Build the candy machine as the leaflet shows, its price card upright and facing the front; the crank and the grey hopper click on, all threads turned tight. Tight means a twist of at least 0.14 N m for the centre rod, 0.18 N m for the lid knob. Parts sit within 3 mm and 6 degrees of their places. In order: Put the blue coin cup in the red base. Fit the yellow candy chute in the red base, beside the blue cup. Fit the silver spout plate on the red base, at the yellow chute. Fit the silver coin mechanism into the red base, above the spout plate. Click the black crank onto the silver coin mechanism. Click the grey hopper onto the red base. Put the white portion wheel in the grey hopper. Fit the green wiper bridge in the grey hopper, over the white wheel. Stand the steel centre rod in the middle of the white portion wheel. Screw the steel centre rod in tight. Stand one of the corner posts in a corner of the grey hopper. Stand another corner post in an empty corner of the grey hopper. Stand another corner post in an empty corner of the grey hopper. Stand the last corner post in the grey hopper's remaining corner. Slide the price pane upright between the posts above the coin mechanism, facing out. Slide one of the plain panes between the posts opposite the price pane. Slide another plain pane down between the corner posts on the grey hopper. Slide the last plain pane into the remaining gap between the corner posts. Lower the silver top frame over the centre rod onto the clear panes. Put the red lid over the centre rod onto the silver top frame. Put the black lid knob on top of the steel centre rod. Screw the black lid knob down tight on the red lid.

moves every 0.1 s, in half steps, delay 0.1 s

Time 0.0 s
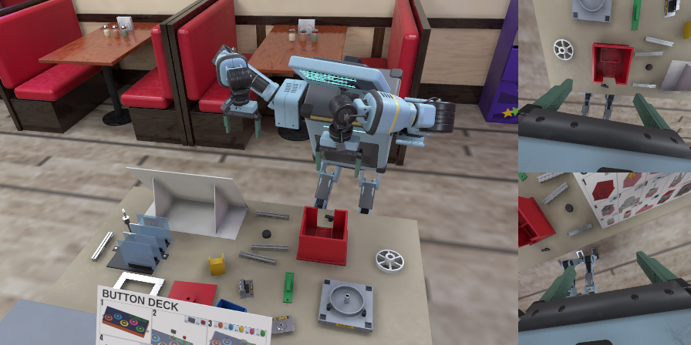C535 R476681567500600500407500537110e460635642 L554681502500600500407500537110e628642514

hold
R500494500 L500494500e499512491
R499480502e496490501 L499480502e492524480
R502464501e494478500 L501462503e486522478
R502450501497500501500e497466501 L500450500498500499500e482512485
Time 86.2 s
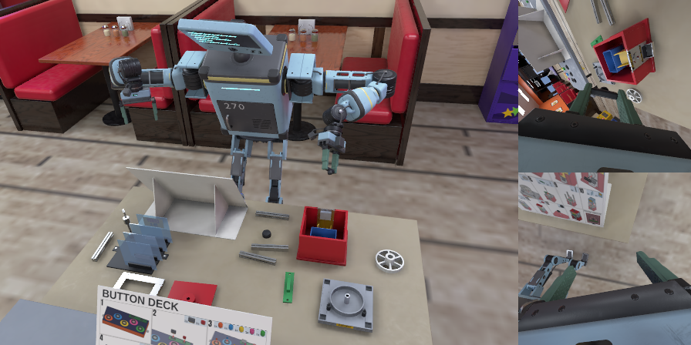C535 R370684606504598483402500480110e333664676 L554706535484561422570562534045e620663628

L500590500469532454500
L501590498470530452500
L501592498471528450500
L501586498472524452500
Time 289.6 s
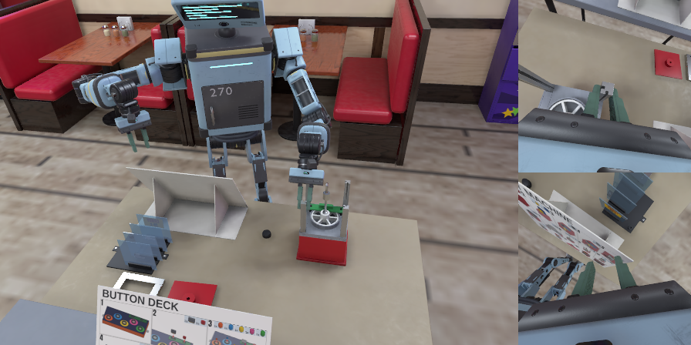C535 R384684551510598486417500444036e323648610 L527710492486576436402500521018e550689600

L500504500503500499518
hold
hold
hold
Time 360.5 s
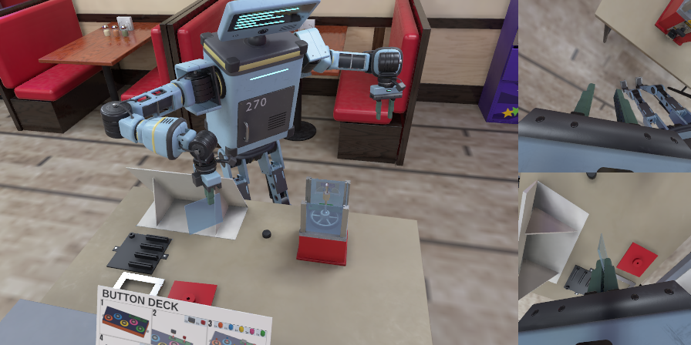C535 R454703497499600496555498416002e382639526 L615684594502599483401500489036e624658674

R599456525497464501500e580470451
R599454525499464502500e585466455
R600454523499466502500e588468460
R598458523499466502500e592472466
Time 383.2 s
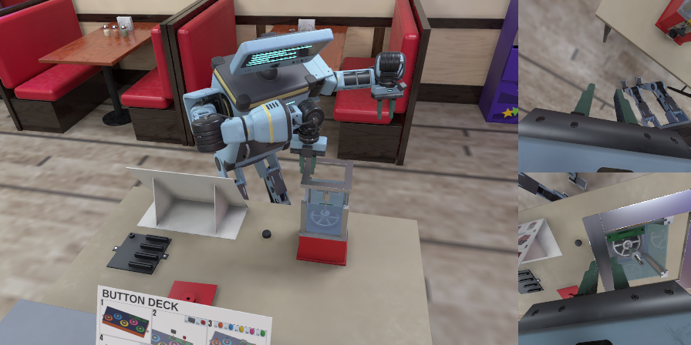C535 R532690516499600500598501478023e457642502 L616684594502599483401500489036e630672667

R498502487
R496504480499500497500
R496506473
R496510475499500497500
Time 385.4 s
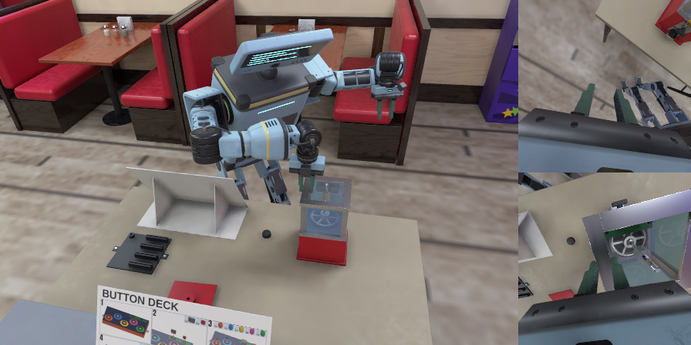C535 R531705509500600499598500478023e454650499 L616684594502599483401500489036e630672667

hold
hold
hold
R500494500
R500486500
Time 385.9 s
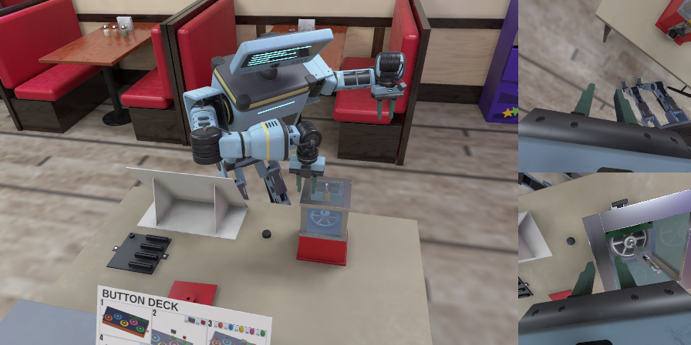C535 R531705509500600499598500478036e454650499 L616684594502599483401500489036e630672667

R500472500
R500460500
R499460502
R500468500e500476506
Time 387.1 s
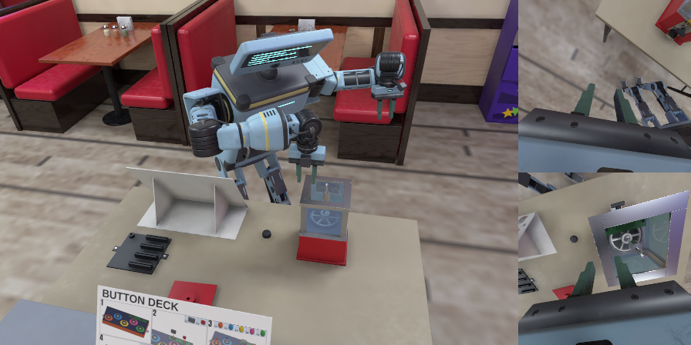C535 R530695509500600499597500476039e453645500 L616684594502599483401500489036e630672667

R441500463500544500504
R426502451500556500500
R415504446500564500504e417502501
R413512445502568501500e418502506
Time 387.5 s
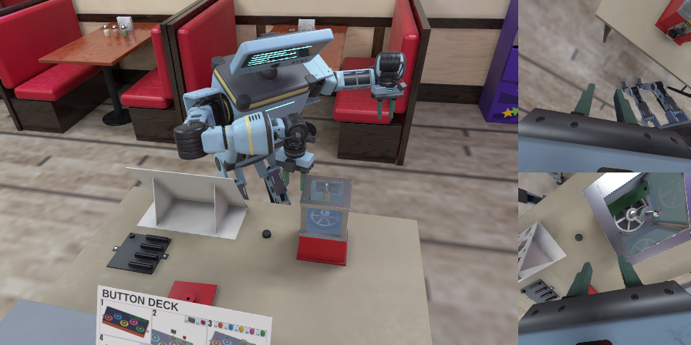C535 R518695501500600499585499447047e441646499 L616684594502599483401500489036e630672667

R415518446502568501503
R417530446500568500500
R419540447500568500504
R420544450500568500500
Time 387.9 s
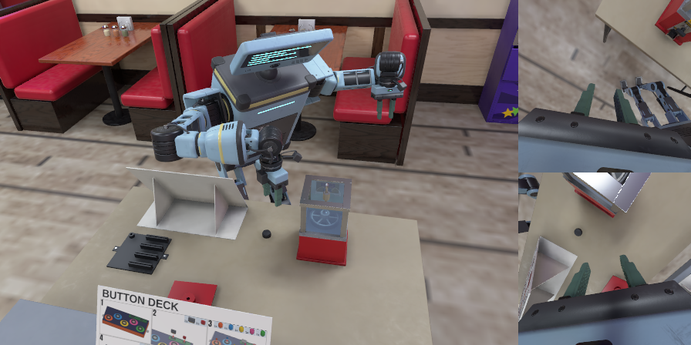C535 R500699489501600500548500412054e423648501 L616684594502599483401500489036e630672667

R420546450499568502504e439522519
R420548450499566502500e443518519
R422546450500566500504
R420546450500568500500
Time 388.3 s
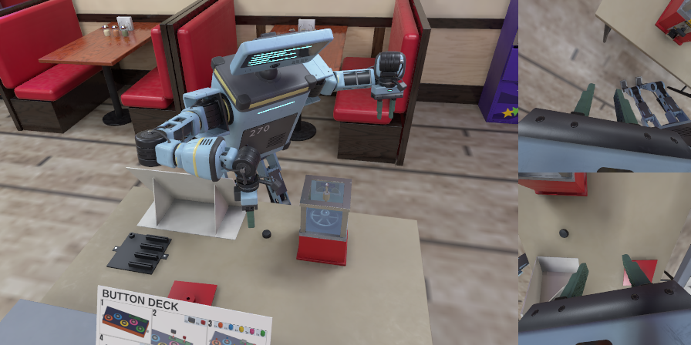C535 R483709478500600500499500400062e409654505 L616684594502599483401500489036e630672667

R420548450500568500500
R422550450499568502500
R424552451501568503500
R427556454500566500500e477512513
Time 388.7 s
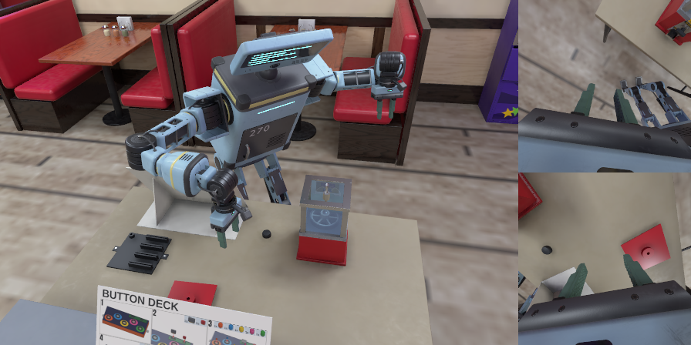C535 R465720467500600500450500413066e400659509 L616684594502599483401500489036e630672667

R429562455500568500500e478512514
R432566458500568500500
R434572458499568502500
R438572460499568502500
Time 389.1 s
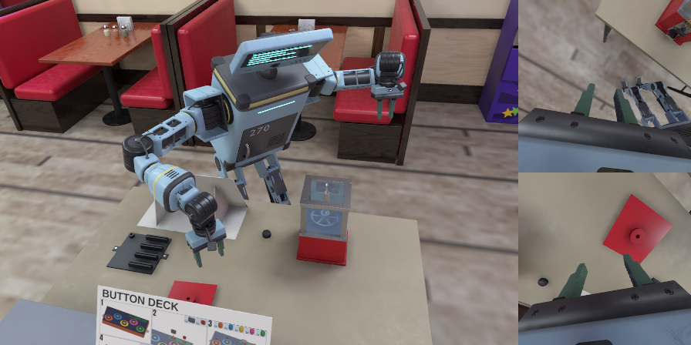C535 R450733458500600501414501449066e396663511 L616684594502599483401500489036e630671667

R440572460499566502500
R445566464498558499500
R453556469498550499500
R467538480499536502500
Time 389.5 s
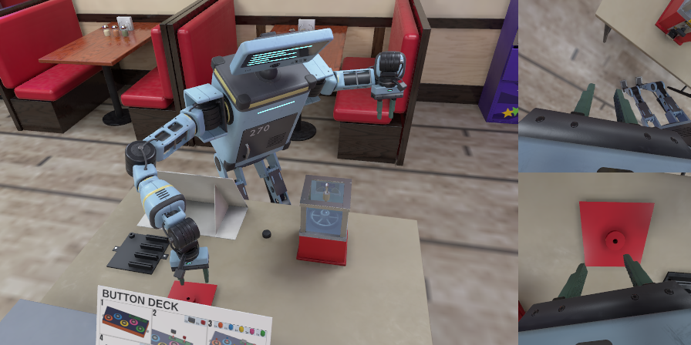C535 R437749449500600501400500495066e397668511 L616684594502599483401500489036e630671667

R479524487499524502500
R490512492
hold
hold
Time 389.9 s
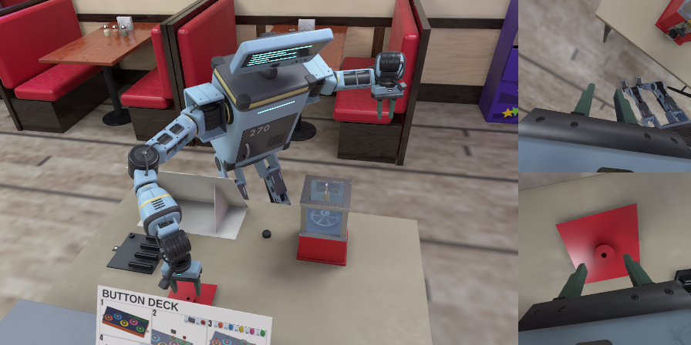C535 R431755446499600501401499515066e399671510 L616684594502599483401500489036e630671667

R500498500500500500500
R500500500
R501506498
R499516496
R499526496498500499500e511504493
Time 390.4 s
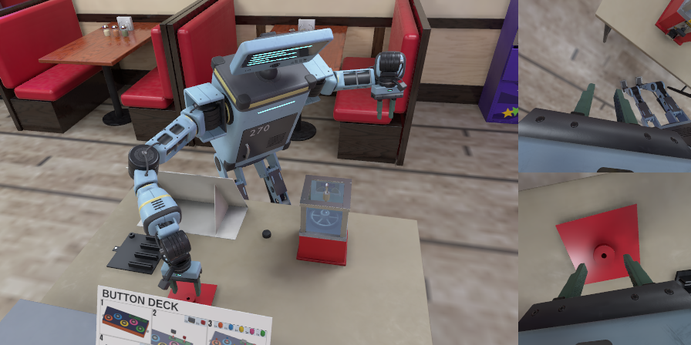C535 R431755446500600501401499515066e399671510 L616684594502599483401500489036e630671667

R499532496
R499530496
R498530499
R500522500
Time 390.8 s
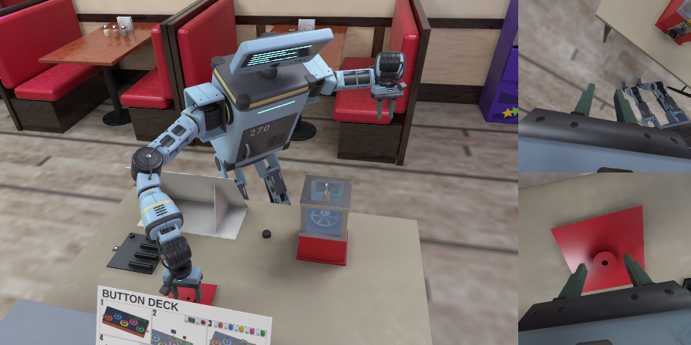C535 R431761445500600500401500515066e401673508 L616684594502599483401500489036e630671667

R500514500
hold
hold
R500500500500500500460
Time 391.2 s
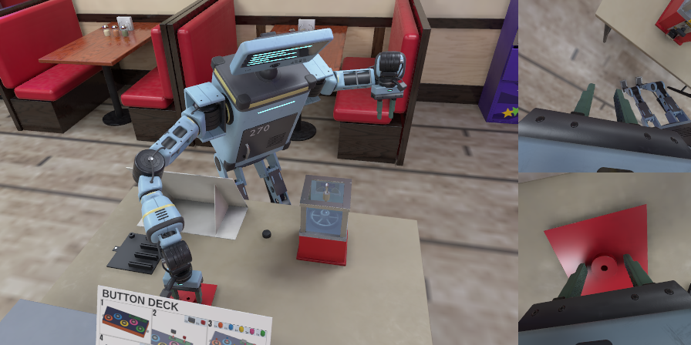C535 R431765445500600500401500515066e402675508 L616684594502599483401500489036e630671667

R500500500500500500460
R500500500500500500460
R500500500500500500460
R500500500500500500490
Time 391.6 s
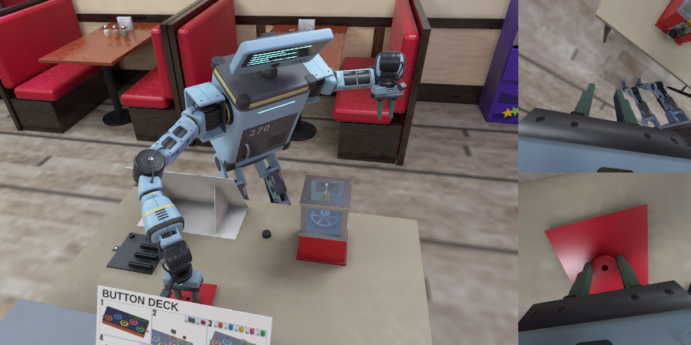C535 R431765445500600500401500515043e402675508 L616684594502599483401500489036e630671667

R500500500500500500490
R500500500500500500490
R500494500
R500486500
R501472498
R503466499
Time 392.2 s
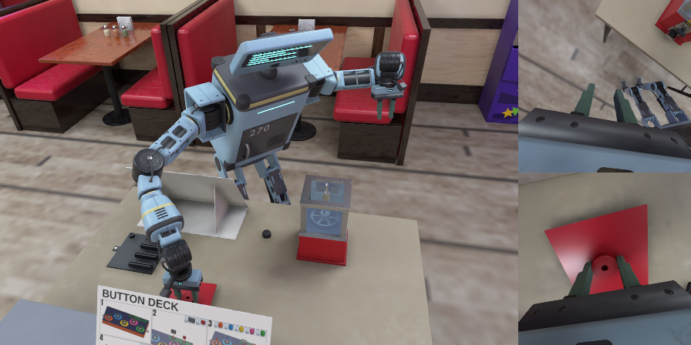C535 R431763445500600500401500515043e402674508 L616684594502599483401500489036e630671667

R500468500
R499478502
R500488500
hold
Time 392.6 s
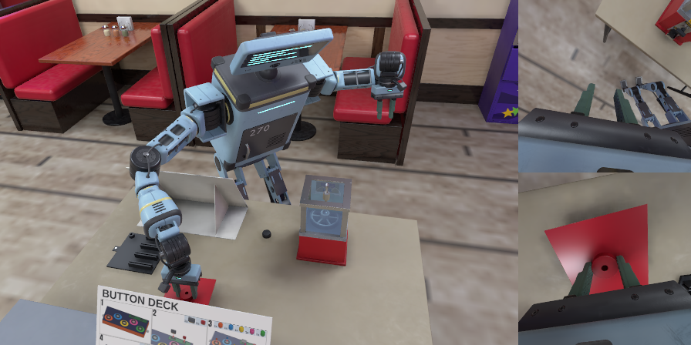C535 R431757445500600500401500515043e400672509 L616684594502599483401500489036e630671667

hold
R508494507
R516486516
R530476529500502500500
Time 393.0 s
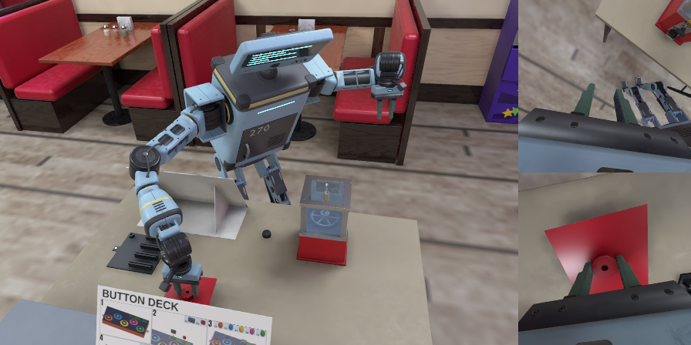C535 R432756446500600500401500515043e400672509 L616684594502599483401500489036e630671667

R543466542
R553458554e482474511
R562452561
R563450564502502501500
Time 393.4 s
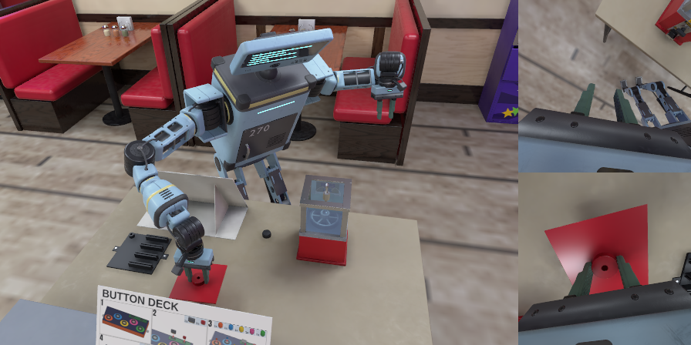C535 R442749455500600499401500516043e396668511 L616684594502599483401500489036e630671667

R565450564
R565450564500502500500
R565450564501502498500
R565450564
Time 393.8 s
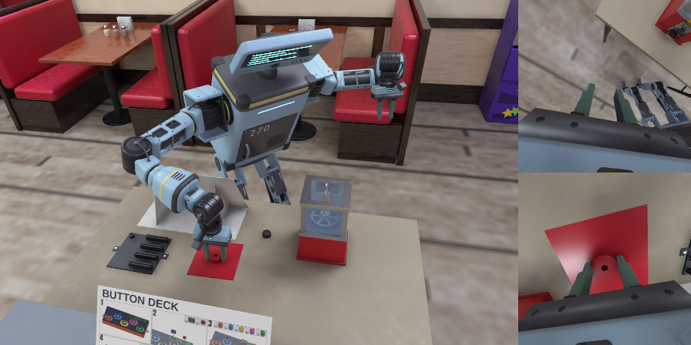C535 R456738469500600500402500517043e394665512 L616684594502599483401500489036e630671667

R565450562502502501500e517480489
R565450564e524476485
R565450564500502500500e531478483
R565450564e534478482
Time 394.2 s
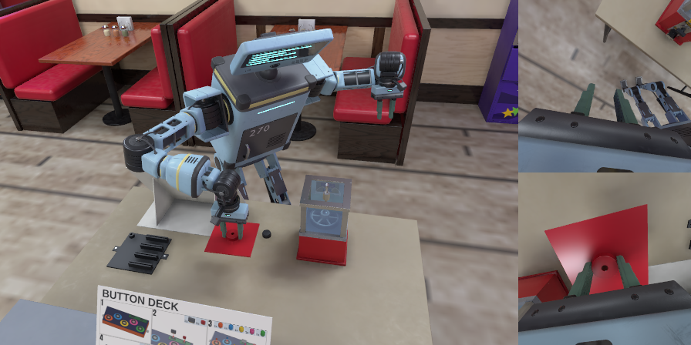C535 R470727483499600500402499519043e398661510 L616684594502599483401500489036e630672667

R565450564501502498500e538474481
R565450564
R563450562500502500500
R555458555502502501500
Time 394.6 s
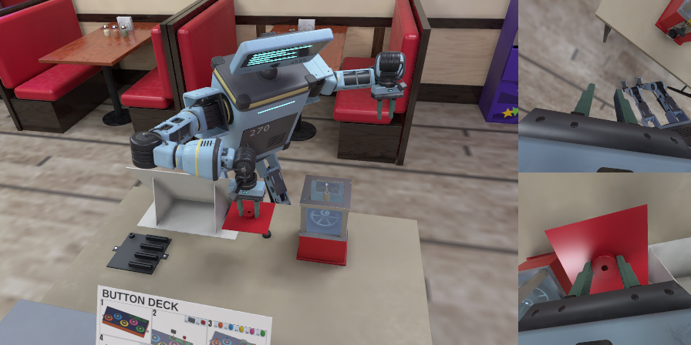C535 R484717497500600500402500520043e406656506 L616684594502599483401500489036e630671667

R550462546
R535472535
R522484522
R511492510
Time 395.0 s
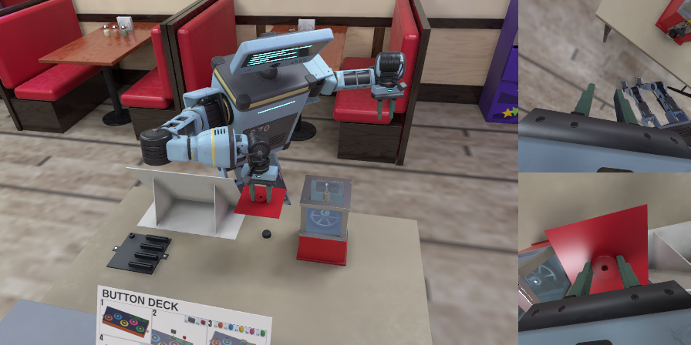C535 R493710506500600501402500521043e415652503 L616684594502599483401500489036e630671667

hold
hold
R498498499 L500498500
R500486500498502499500e498506499 L500488500e501496498
R501468498e498510499 L500470500498500499500e498484495
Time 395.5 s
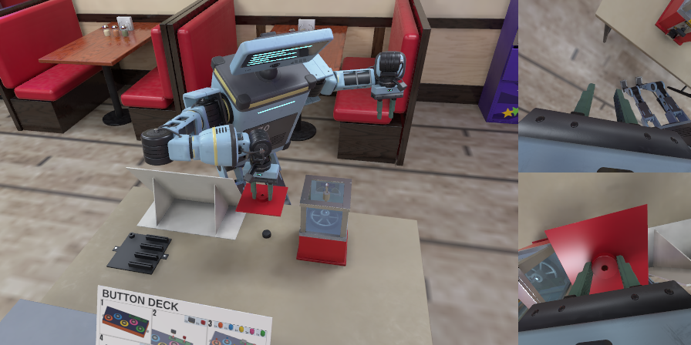C535 R494709507500600501402500521043e416651503 L616684594502599483401500489036e630671667

R501452498498500499500e499502502 L499454502e494466498
R500442500498500499500e500490506 L497444501498500499500e494454498
R499438502498500499500e504490508 L499440502499500497500e494458492
R500442500e502486511 L499444502e494458494
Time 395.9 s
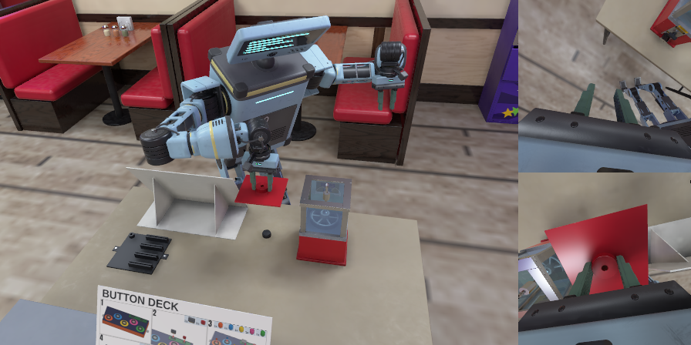C535 R494698507501600499402501522043e416651503 L616673594502598481401500489036e630665666

R498452499e501480515 L500452500e491456501
R498462499e503484516 L500462500e489460502
R499474502502500501500e506492519 L501476498501500503500e488466504
R500494500503500503500e507506517 L503492497503500503500e487474506
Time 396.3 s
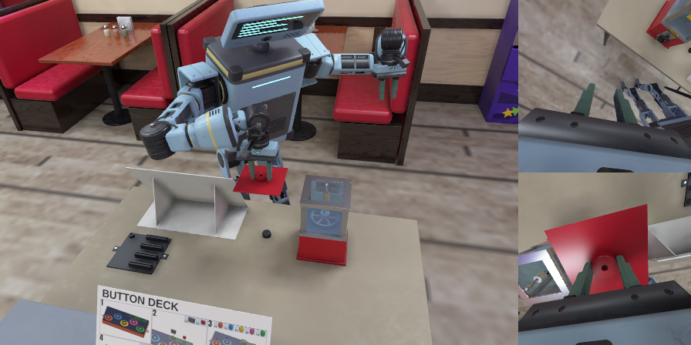C535 R494688507501600499402501522043e417648506 L616662595503598481401501489036e628656665

R500506500e507516511 L501504496
L501508498
R500500500
hold
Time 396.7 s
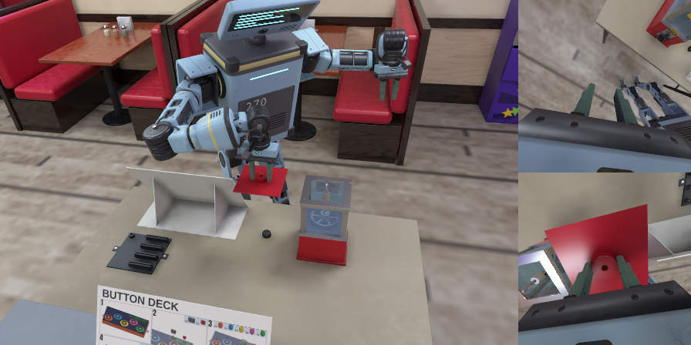C535 R494689507499600500402499522043e418650509 L616663594501599483401499489036e626653666

hold
R509496503
R520496505
R535496508
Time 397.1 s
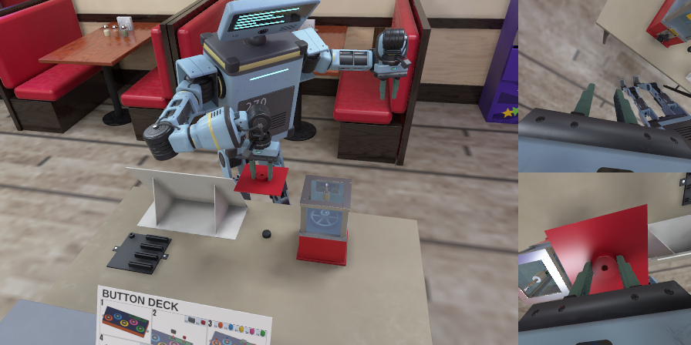C535 R495688507500600500402500522043e419650508 L616663594502598483401500489036e626653666

R549496510
R564496516e560494491
R571496516e564478492
R567496514501498498500e559478495
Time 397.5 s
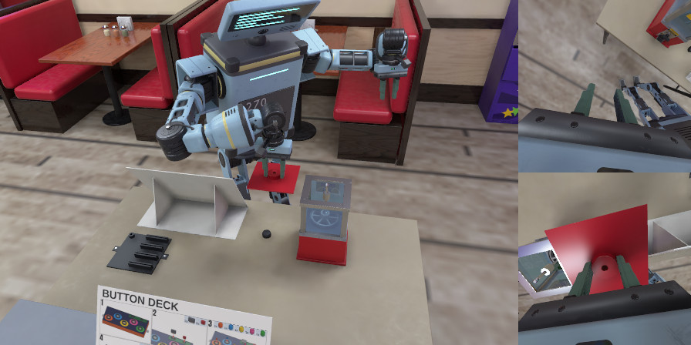C535 R507688510500600500402500522043e429650507 L616663594502598483401500489036e626653666

R555494512e551488498
R539498511e538496500
R525496506
R512498502
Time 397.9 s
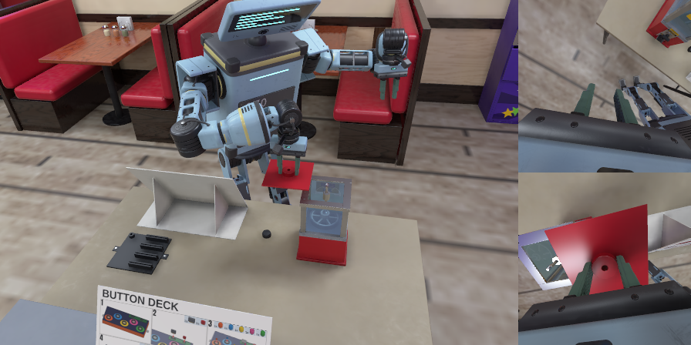C535 R517688512500600501402500521043e440647506 L616663594502598483401500489036e626653666

R504498501
R500498500
hold
R502498501
R511498498
R523498493
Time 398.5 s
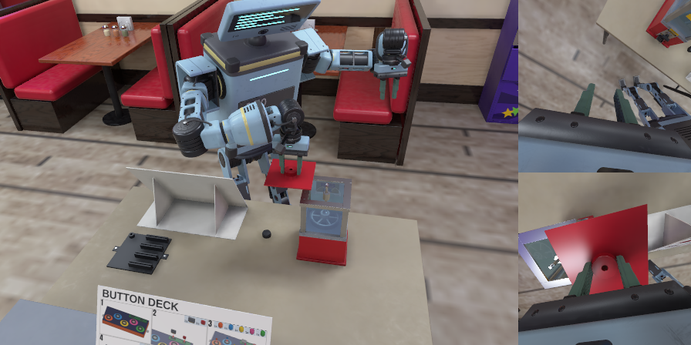C535 R519687512500600501402500521043e442646506 L616663594502598483401500489036e626653666

R542498489
R560498486
R571498484
R573498483
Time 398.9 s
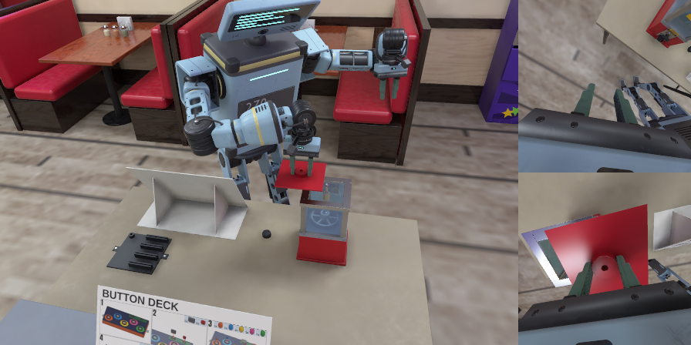C535 R529687510500600501402500521043e450646507 L616663594502598483401500489036e626653666

R573500483
R569500483
R555506487
R539512490
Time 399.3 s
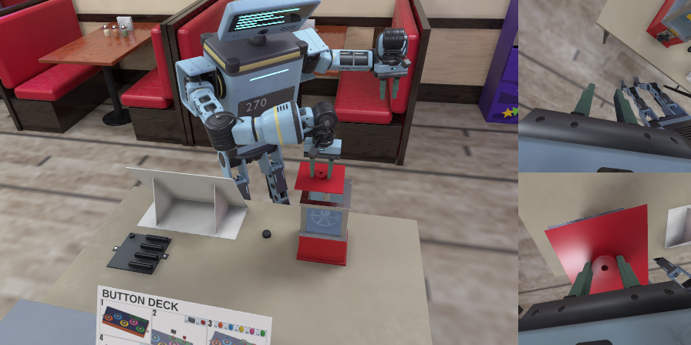C535 R544688506500600501402500521043e466645511 L616663594502598483401500489036e626653666

R521518494
R507520498
R500518500
R500514500
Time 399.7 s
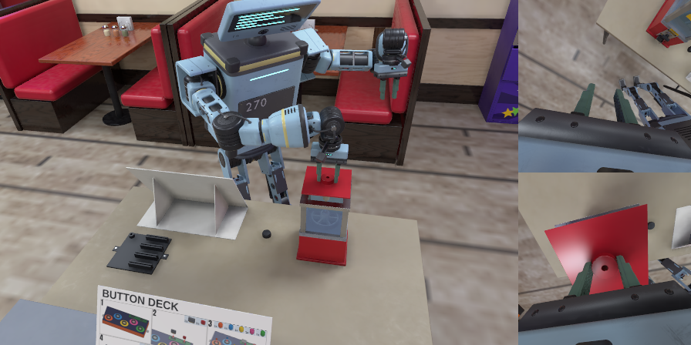C535 R548692505500600500402500521043e471646513 L616663594502598483401500489036e626653666

R500508500
R500506500
hold
hold
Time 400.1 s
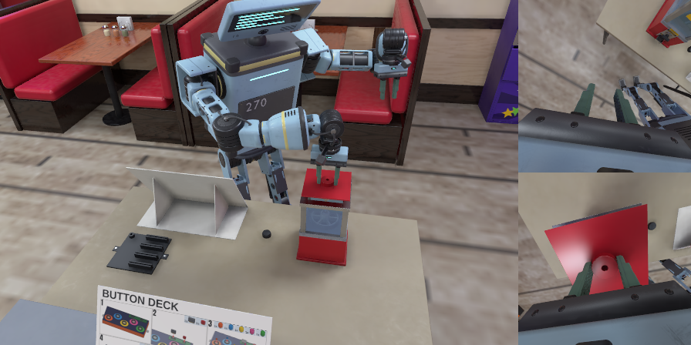C535 R548694505500600500402500521043e471648513 L616663594502598483401500489036e626653666

hold
R499500502
R499502502
R500506500
R500508500
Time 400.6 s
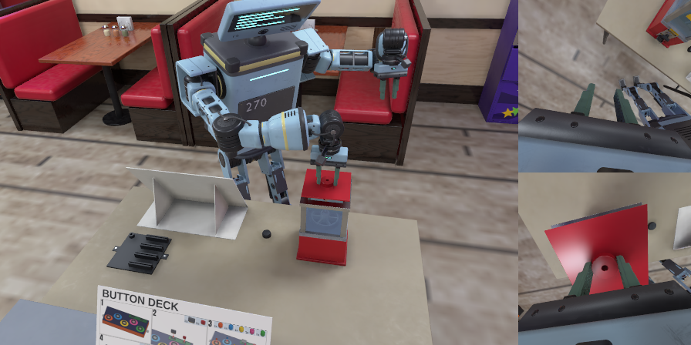C535 R548695505500600500402500521043e471648513 L616663594502598483401500489036e626653666

R500510500
R500508500
R500506500
R500504500
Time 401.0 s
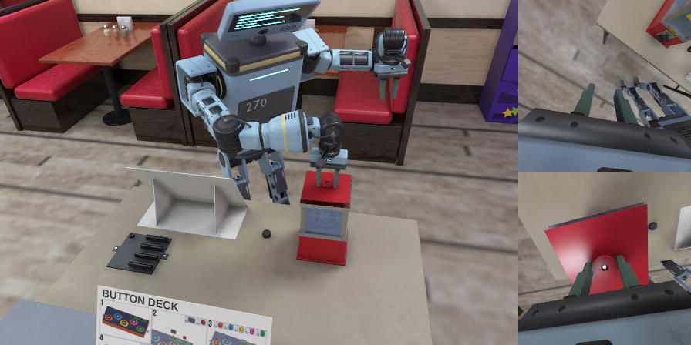C535 R548697505500600500402500521043e471649513 L616663594502598483401500489036e626653666

hold
hold
hold
R499500502504500501500
R499502502505500504500
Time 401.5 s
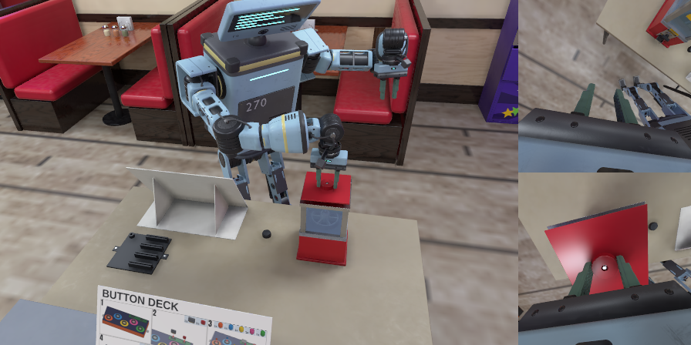C535 R548697505500600500402500521043e471650513 L616663594502598483401500489036e626653666

R499504502505500504500
R500504500
R501504498502500501500
R503502497
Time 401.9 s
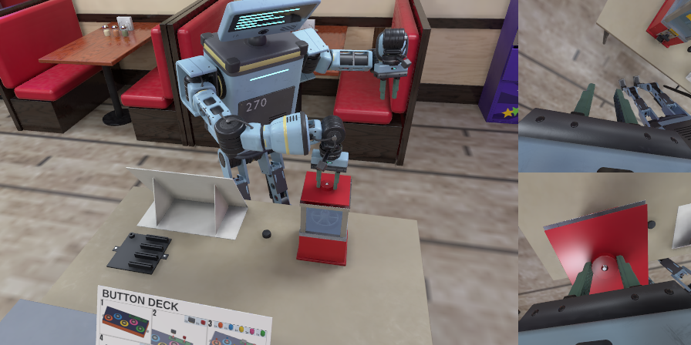C535 R548698505498600504402498521043e472650514 L616663594502598483401500489036e626653666

R504500495
R504500495498500499500
hold
R503502497497500497500
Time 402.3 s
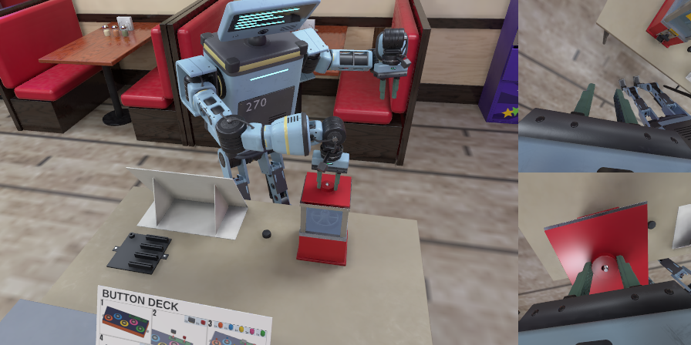C535 R548699505498600503402497521043e473650514 L616663594502598482401500489036e626653666

R503504497495500496500
R501506498495500496500e491496497
R500506500
R499502502
